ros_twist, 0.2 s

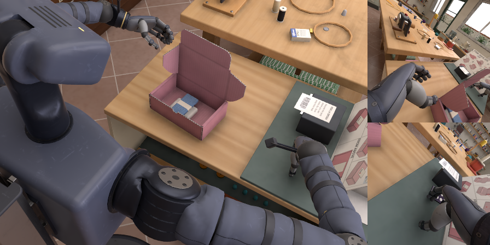R 530 -380 831, 1 0 -100, 99 17 1, 65, tips 15 7 124, 23 88 125, 7 86 126, -10 40 65, -22 39 60. L 669 176 942, -25 -88 -39, -97 24 8, 52, tips 15 -14 124, 21 -80 126, 4 -81 126, -12 -81 122, -27 -83 109. Base. Camera -187 -395 1800, 54 30 -78, 52 -86 3

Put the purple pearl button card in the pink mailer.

right_twist: {linear: {x: 0.005, y: 0.008, z: 0.070}, angular: {x: 0.00, y: 0.00, z: 0.00}}
right_gripper: {position: 0.064}
right_thumb: {thumb_x: 0.000, thumb_y: 0.000, thumb_z: 0.000}
right_index: {index_x: 0.000, index_y: 0.000, index_z: 0.000}
right_middle: {middle_x: -0.001, middle_y: 0.008, middle_z: -0.001}
right_ring: {ring_x: 0.000, ring_y: 0.000, ring_z: 0.000}
right_little: {little_x: 0.000, little_y: 0.000, little_z: 0.000}
left_twist: {linear: {x: 0.000, y: 0.000, z: 0.000}, angular: {x: 0.00, y: 0.00, z: 0.00}}
left_gripper: {position: 0.052}
left_thumb: {thumb_x: 0.000, thumb_y: 0.000, thumb_z: 0.000}
left_index: {index_x: 0.000, index_y: 0.000, index_z: 0.000}
left_middle: {middle_x: 0.000, middle_y: 0.000, middle_z: 0.000}
left_ring: {ring_x: 0.000, ring_y: 0.000, ring_z: 0.000}
left_little: {little_x: 0.000, little_y: 0.000, little_z: 0.000}
cmd_vel: {linear: {x: 0.000, y: 0.000}, angular: {z: 0.00}}
